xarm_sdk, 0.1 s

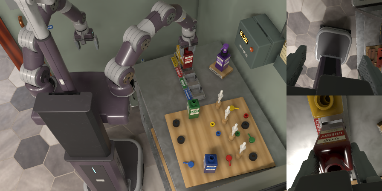R 409 -507 177, 0 0 -100, 28 -96 0, 56. L 411 47 244, 0 0 -100, 0 -100 0, 94. Base. Camera -732 -400 1511, 54 8 -84, 3 -100 -8
right.set_servo_cartesian([408.6, -507.0, 177.0, -179.9, 0.0, 16.4])
right.set_gripper_position(503)
left.set_servo_cartesian([411.4, 46.6, 243.5, -179.9, 0.1, 0.0])
left.set_gripper_position(850)
base.move(0.0, 0.0, 0.0)

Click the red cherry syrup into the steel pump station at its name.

right.set_servo_cartesian([407.9, -507.0, 174.7, -179.9, 0.0, 16.4])
right.set_gripper_position(412)
left.set_servo_cartesian([411.4, 46.8, 243.6, -180.0, 0.1, 0.0])
base.move(-0.1, 0.0, 0.0)
